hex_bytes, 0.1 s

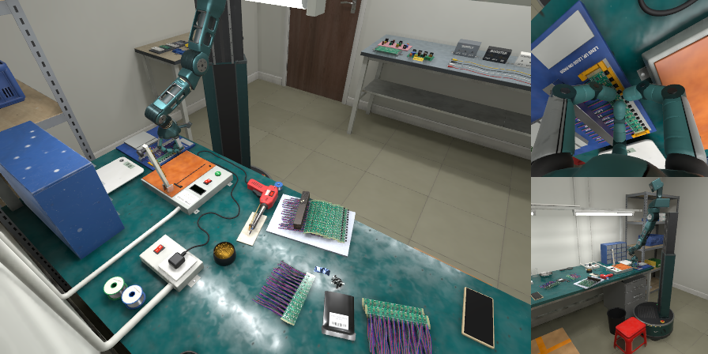R -421 785 1075, 0 100 0, -11 0 -99, 13, tips 0 -15 136, 13 7 137, -13 7 137. Base. Camera 1560, 0 66 75, 100 0 0

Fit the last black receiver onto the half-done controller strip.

8037FD76E800800800E9B800800800800800800800800800800800800
